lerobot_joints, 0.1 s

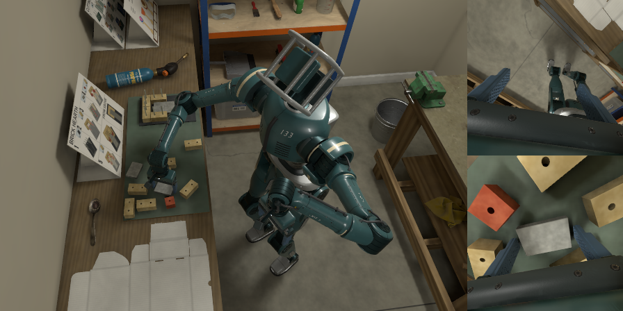R joints 57 40 -68 85 65 -87 1, 502 -228 28, 1 0 -100, 65 -76 1, 89. L joints 123 66 -90 113 116 -112 52, 353 297 377, 0 0 -100, 0 -100 0, 110. Torso joints 473. Base. Camera 777 664 1478, -35 -48 -80, -83 56 2
{"right_j1.pos": 57.1, "right_j2.pos": 39.6, "right_j3.pos": -68.3, "right_j4.pos": 85.4, "right_j5.pos": 64.9, "right_j6.pos": -87.2, "right_j7.pos": 1.2, "right_grip.pos": 81, "left_j1.pos": 123.4, "left_j2.pos": 66.1, "left_j3.pos": -90.4, "left_j4.pos": 113.4, "left_j5.pos": 115.6, "left_j6.pos": -111.5, "left_j7.pos": 52.2, "left_grip.pos": 100, "t1.pos": 472.7, "forward.pos": 0.0, "left.pos": 0.0, "turn_left.pos": 0.0}

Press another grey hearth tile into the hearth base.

{"right_j1.pos": 57.1, "right_j2.pos": 39.6, "right_j3.pos": -68.3, "right_j4.pos": 85.3, "right_j5.pos": 64.9, "right_j6.pos": -87.2, "right_j7.pos": 1.2, "right_grip.pos": 61, "left_j1.pos": 123.4, "left_j2.pos": 66.1, "left_j3.pos": -90.5, "left_j4.pos": 113.4, "left_j5.pos": 115.6, "left_j6.pos": -111.5, "left_j7.pos": 52.2, "left_grip.pos": 100, "t1.pos": 472.7, "forward.pos": 0.0, "left.pos": -0.2, "turn_left.pos": 0.0}
